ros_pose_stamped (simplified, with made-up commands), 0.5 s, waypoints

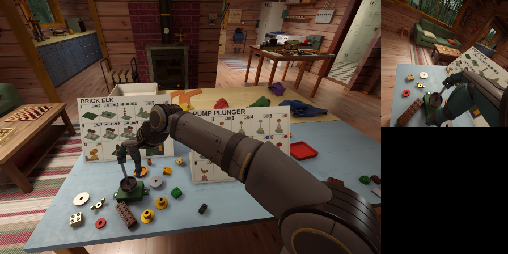R 379 299 988, -22 22 -95, 72 69 -1, 69, tips 12 -2 105, 20 80 105, 6 80 106. Base. Head -5 34. Camera 28 151 1357, 83 -7 -56, -9 -100 0
pose: {position: {x: 0.3793, y: 0.2993, z: 0.9884}, orientation: {x: -0.388, y: -0.908, z: -0.059, w: 0.145}}
gripper: {position: 0.0692}
thumb: {thumb_x: 0.0123, thumb_y: -0.0018, thumb_z: 0.1047}
index: {index_x: 0.0201, index_y: 0.0802, index_z: 0.1051}
middle: {middle_x: 0.0059, middle_y: 0.0797, middle_z: 0.1057}
base: {forward: 0.0000, left: 0.0000, turn_left: 0.000}
head: {pan: -0.086, tilt: 0.594}

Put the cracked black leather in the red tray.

pose: {position: {x: 0.4237, y: 0.3354, z: 0.9879}, orientation: {x: -0.442, y: -0.883, z: -0.071, w: 0.139}}
thumb: {thumb_x: 0.0124, thumb_y: -0.0009, thumb_z: 0.1047}
index: {index_x: 0.0200, index_y: 0.0800, index_z: 0.1059}
middle: {middle_x: 0.0058, middle_y: 0.0791, middle_z: 0.1056}
head: {pan: -0.084, tilt: 0.593}
